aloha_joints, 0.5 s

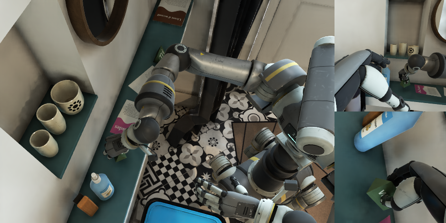R joints 111 47 -92 94 59 -88 46, 659 -271 62, -5 -34 -94, 99 -12 -1, 18, tips 12 24 104, 20 56 105, 5 54 105, -9 36 47, -18 35 43. L joints 77 31 -25 122 75 -72 65, 492 6 259, -3 -82 -58, -88 30 -38, 81, tips 13 10 103, 18 -89 104, 3 -89 105, -11 -90 102, -24 -88 86. Torso joints 259. Camera 696 116 954, -25 -42 -87, -86 51 0
[1.352, 0.538, -0.436, 2.122, 1.308, -1.257, 1.128, 1.00, 0.013, 0.010, 0.103, 0.018, -0.089, 0.104, 0.003, -0.089, 0.105, -0.011, -0.090, 0.102, -0.024, -0.088, 0.086, 1.938, 0.813, -1.602, 1.633, 1.023, -1.528, 0.804, 0.23, 0.012, 0.024, 0.104, 0.020, 0.056, 0.105, 0.005, 0.054, 0.105, -0.009, 0.036, 0.047, -0.018, 0.035, 0.043, 0.259]

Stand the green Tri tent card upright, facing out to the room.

[1.352, 0.538, -0.436, 2.121, 1.308, -1.256, 1.128, 1.00, 0.013, 0.010, 0.103, 0.018, -0.089, 0.104, 0.003, -0.089, 0.105, -0.011, -0.090, 0.102, -0.024, -0.088, 0.086, 1.923, 0.674, -1.608, 1.504, 0.998, -1.750, 1.081, 0.05, 0.014, 0.037, 0.100, 0.019, 0.047, 0.103, 0.005, 0.049, 0.103, -0.009, 0.036, 0.047, -0.018, 0.035, 0.043, 0.259]
